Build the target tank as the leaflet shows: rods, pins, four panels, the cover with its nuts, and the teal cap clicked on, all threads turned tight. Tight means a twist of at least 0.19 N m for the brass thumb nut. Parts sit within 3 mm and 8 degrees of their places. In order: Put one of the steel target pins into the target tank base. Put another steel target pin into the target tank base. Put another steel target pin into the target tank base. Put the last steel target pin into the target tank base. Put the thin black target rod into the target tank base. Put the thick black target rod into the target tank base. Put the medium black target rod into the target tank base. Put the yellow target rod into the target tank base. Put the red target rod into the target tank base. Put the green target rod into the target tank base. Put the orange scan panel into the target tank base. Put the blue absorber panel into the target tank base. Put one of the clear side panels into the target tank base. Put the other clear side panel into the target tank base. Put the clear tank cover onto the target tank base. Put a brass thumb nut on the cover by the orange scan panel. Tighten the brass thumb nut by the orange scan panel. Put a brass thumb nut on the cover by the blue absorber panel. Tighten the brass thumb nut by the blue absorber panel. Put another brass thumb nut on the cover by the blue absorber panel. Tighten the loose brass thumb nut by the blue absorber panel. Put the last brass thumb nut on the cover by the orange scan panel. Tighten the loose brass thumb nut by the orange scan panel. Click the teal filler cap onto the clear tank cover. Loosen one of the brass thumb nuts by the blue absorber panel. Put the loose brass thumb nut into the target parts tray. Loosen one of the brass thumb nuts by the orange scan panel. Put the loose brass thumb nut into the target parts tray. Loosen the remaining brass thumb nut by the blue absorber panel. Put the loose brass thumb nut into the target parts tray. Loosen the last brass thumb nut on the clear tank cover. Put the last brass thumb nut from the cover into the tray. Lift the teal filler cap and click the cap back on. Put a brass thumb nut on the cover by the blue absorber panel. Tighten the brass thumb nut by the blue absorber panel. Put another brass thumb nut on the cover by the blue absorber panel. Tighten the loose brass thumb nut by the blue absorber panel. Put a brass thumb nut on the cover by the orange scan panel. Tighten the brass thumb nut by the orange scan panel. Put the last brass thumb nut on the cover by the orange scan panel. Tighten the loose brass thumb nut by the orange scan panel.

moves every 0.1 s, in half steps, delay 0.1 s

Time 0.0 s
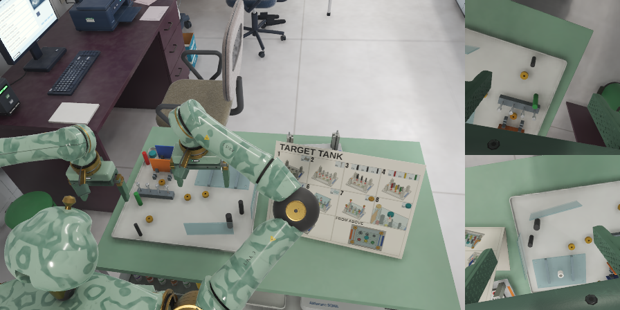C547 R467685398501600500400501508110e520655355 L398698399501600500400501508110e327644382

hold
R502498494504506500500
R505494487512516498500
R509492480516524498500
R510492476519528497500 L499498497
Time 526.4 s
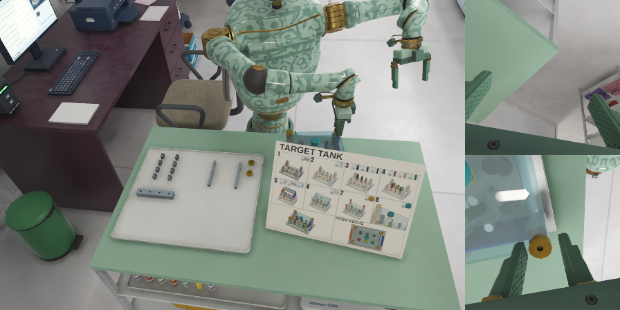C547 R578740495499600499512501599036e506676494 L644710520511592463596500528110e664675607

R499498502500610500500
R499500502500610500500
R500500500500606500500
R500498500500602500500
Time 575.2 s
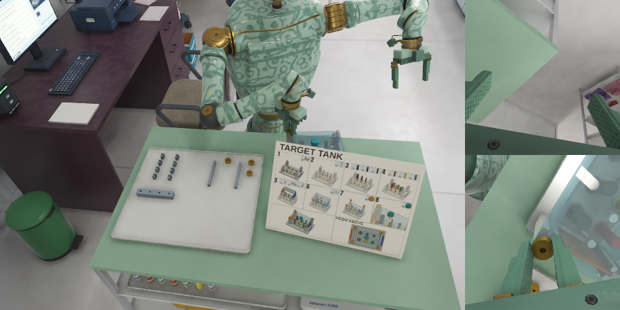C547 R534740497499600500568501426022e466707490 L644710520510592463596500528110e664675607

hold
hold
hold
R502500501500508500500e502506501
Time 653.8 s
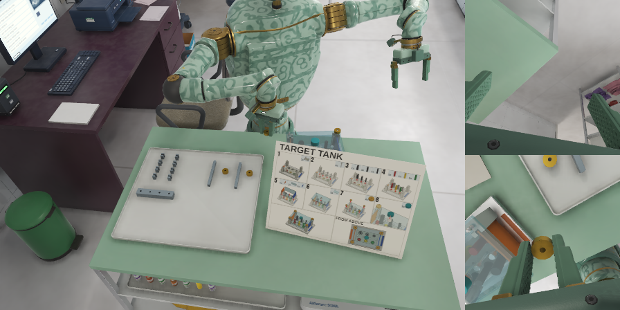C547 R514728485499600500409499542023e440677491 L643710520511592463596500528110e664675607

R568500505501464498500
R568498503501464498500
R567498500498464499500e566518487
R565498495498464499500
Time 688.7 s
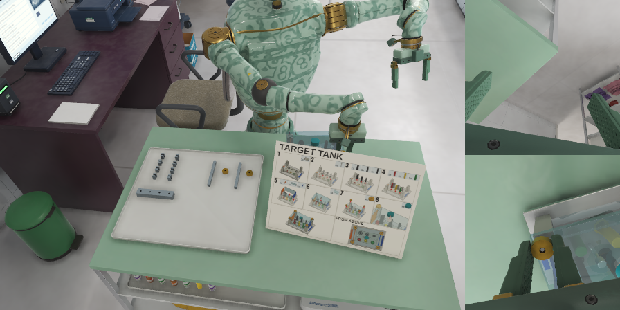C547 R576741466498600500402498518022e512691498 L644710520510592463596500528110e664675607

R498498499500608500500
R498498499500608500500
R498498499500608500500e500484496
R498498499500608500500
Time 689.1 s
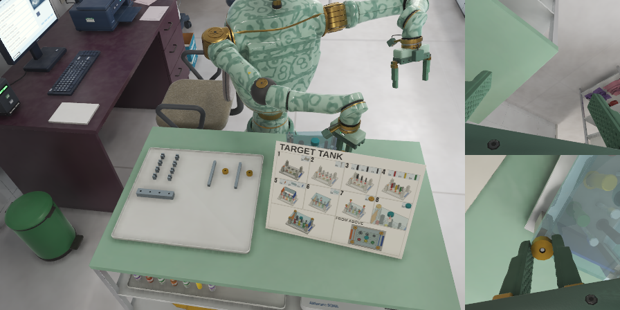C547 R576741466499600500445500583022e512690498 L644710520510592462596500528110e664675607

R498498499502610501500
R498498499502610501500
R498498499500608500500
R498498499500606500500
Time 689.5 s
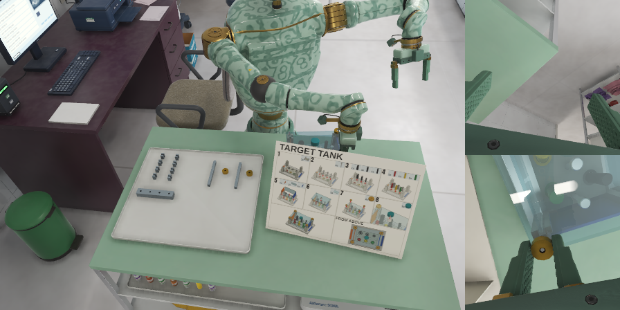C547 R576741466498600500523501597022e511687498 L644710520510592462596500528110e664675607

R498498499500608500500
R498498499500608500500
R498498499500606500500e499482497
R498498499500608500500
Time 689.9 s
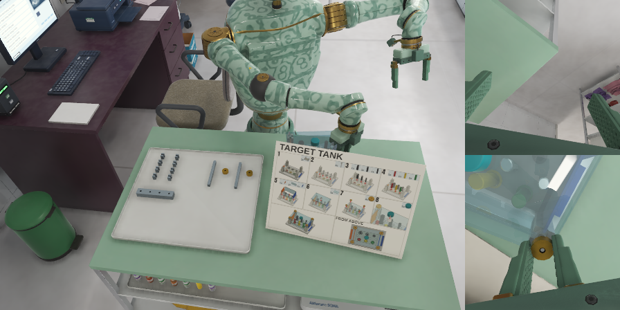C547 R576741466499600499586502551022e511685497 L644710520510592463596500528110e664675607

R498498499500606500500
R498498499500598500500
R498498499500588500500
R498498499500574500500
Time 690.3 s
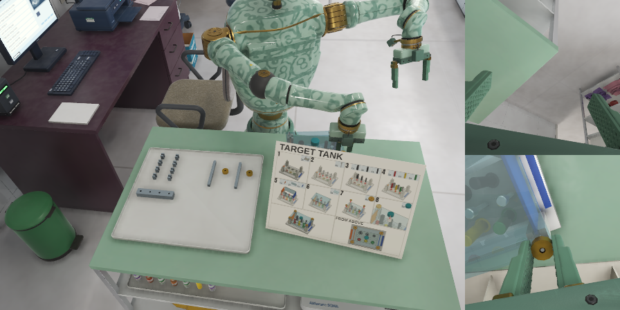C547 R576741466498600499597501476022e511682497 L644710520510592463596500528110e664675607

R498498499500560500500
R498498499500534500500
R500498500500512500500
hold
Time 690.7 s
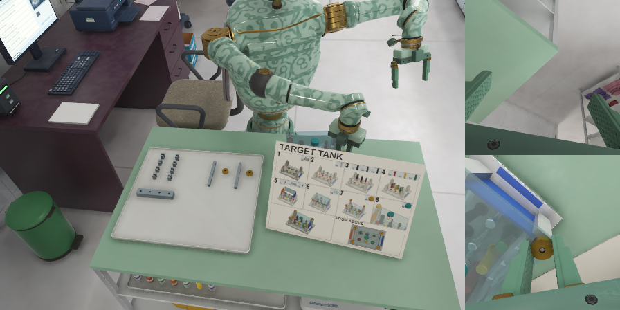C547 R576741466498600499579501438022e511681497 L644710520510592463596500528110e664675607

hold
R500498500500502500513
hold
hold
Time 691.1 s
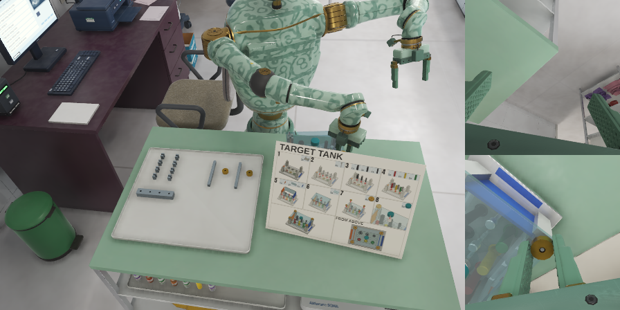C547 R576741466498600499578501437035e511681497 L644710520510592463596500528110e664675607

hold
R499496502500500500504
R497484501498498499500
R493470501497496501500
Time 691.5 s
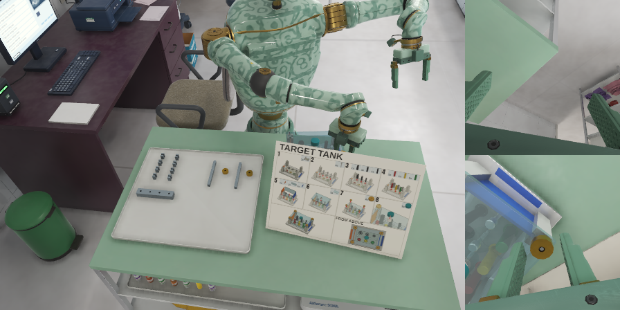C547 R576741466498600499578501437039e511681497 L644710520510592463596500528110e664675607

R473460502497490503500
R451458503496484505500e444462474
R427472504494480504500e419464465
R411490505494478504500
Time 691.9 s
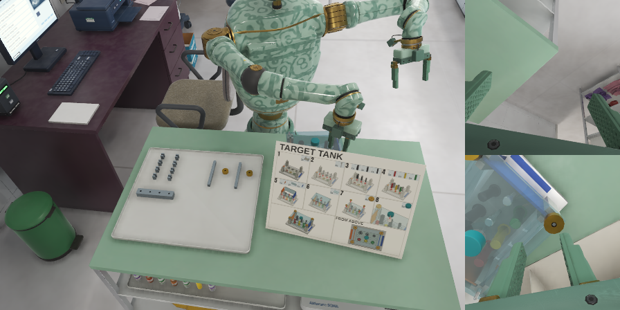C547 R569733466497600496583500444039e504675494 L644710520510592462596501528110e664675607

R400498505493474506500
R395500505493474506500
R394498505491474505500
R394500505491474505500
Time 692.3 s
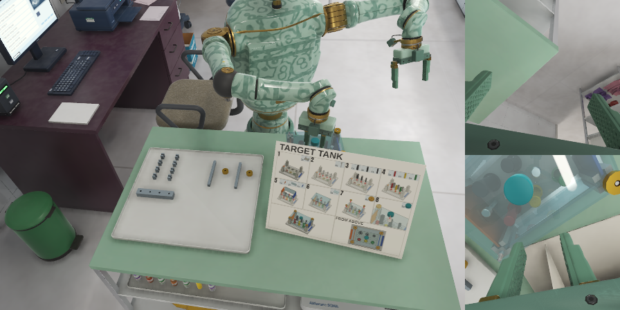C547 R548732467495599489592500460039e482671487 L644710520510592462596501528110e664675607

R395500505491474505500
R395500505491474505500
R395500505491474505500
R396500504491474505500
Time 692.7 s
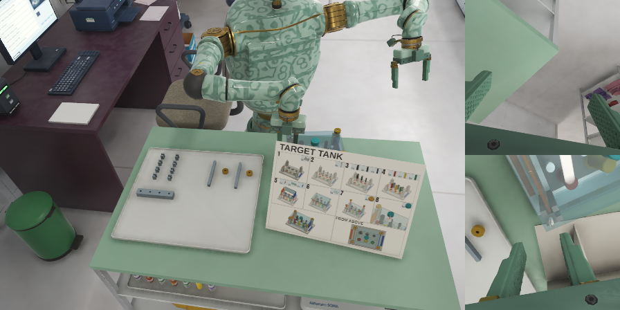C547 R525732468496598481598500479039e459671487 L644710520510592462596501528110e664675607

R394498503490474502500e390520534
R395498505490474502500e388524544
R395500505490474502500
R396500504490474502500
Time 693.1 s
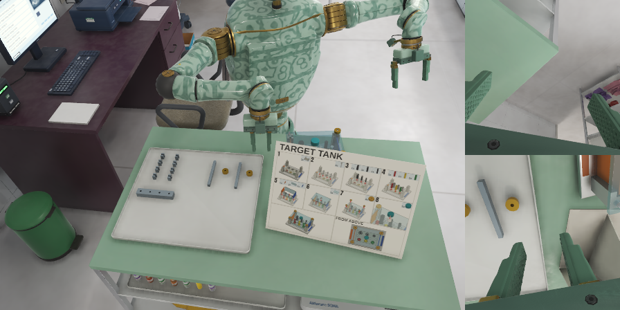C547 R503732469499596474600500499039e435674494 L644710520510592463596501528110e664675607

R398500504490474502500
R400500505490476502500
R407504504491478501500
R420514503492480499500
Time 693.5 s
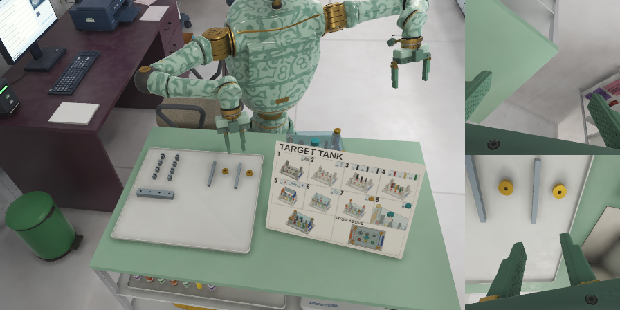C547 R482732470505594467598501518039e413679510 L643710520510592462596501528110e664675607

R447536501494482499500
R471558501494484499500
R487568501
R496568500
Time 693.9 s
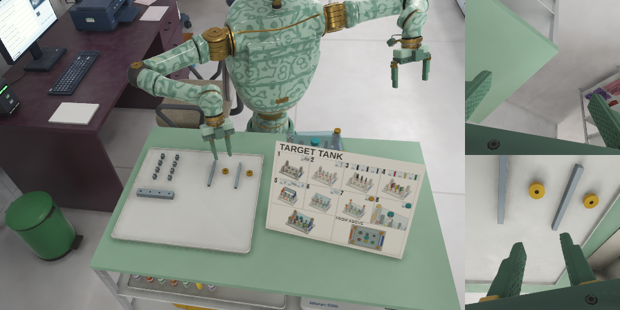C547 R472742470510593464595501530039e403682523 L644710520510592462596500528110e664675607

R500556500
R502540501
R499522502
hold
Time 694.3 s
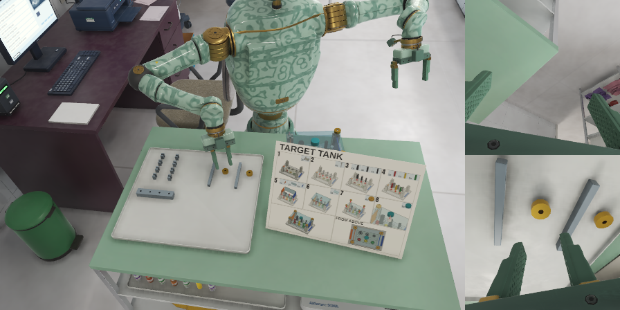C547 R471753470510593464595502530039e403685523 L643710520510592463596500528110e664675607

hold
hold
hold
R502508505500486500500
R503520512502474501500
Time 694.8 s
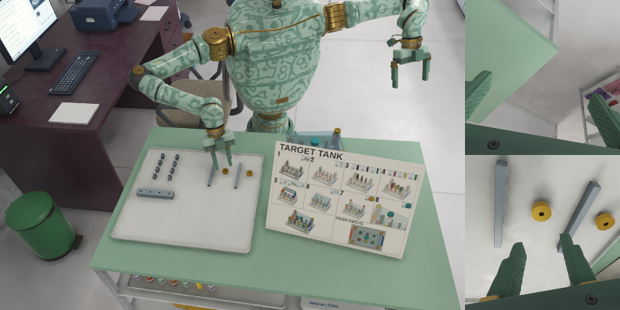C547 R472753470511593464595501531039e403686523 L643710520510592463596500528110e664675607

R503528514502472501500
R502530512500474500500
R501530507500484500500
R499528502
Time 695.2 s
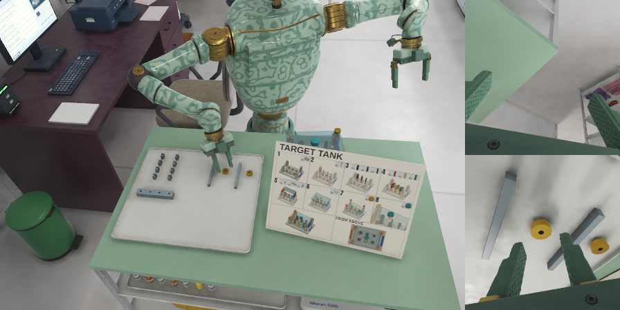C547 R472759473517593468587501549039e402687525 L643710520510592463596500528110e664675607

R500522500
R500514500
hold
hold
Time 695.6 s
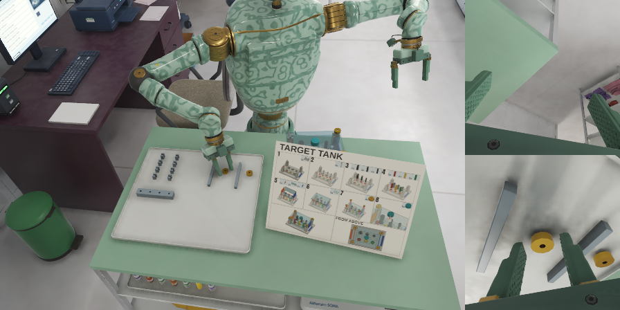C547 R472764473517593468586501550039e403688524 L643710520510592463596500528110e664675607

hold
R500498500500500500460
hold
hold
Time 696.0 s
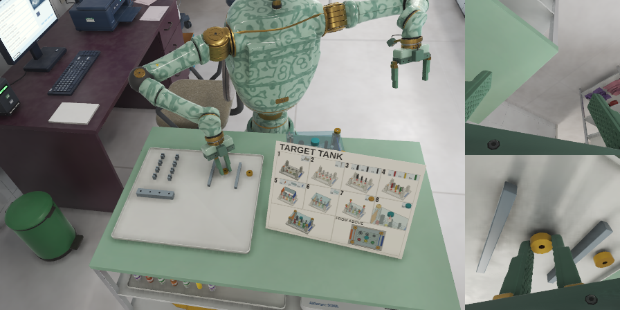C547 R472764473517593468586501550022e403688524 L643710520510592463596500528110e664675607

hold
R499492502
R499476502
R501454503
R503432503500502500500
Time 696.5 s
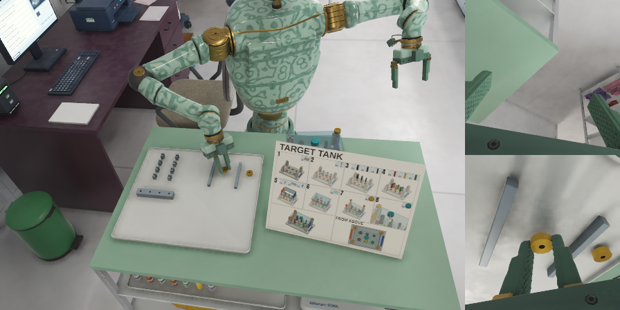C547 R472760473517593468587501550022e402687524 L643710520510592463596500528110e664675607

R517426507
R541432515502504501500
R566444524502506501500e530488450
R581458530500506500500
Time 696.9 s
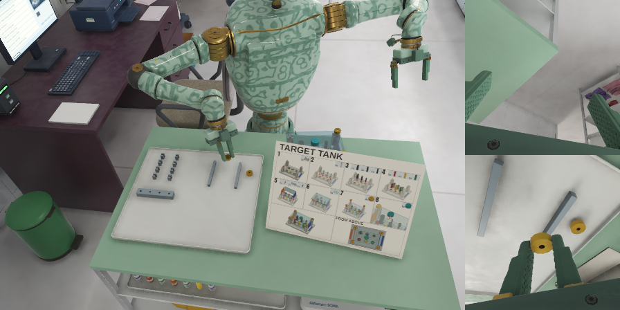C547 R478745475516593468588501548022e403685524 L643709520511592462596500528110e664675607

R590464534500506500500
R591466537500506500500
R592464535500506500500
R592466535501506498500
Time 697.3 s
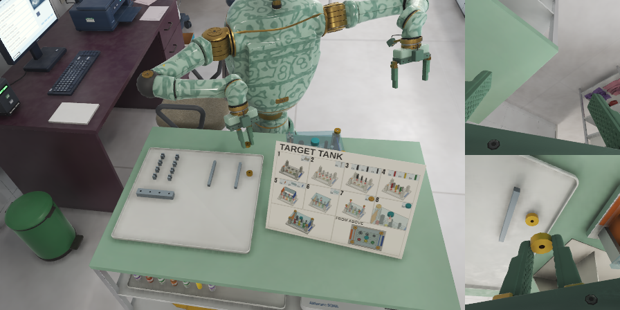C547 R497737482514593466590502544022e415682508 L643710520511592463596500528110e664675607

R590466534501506498500
R592464535500506500500
R589466536500506500500
R585468534501506498500
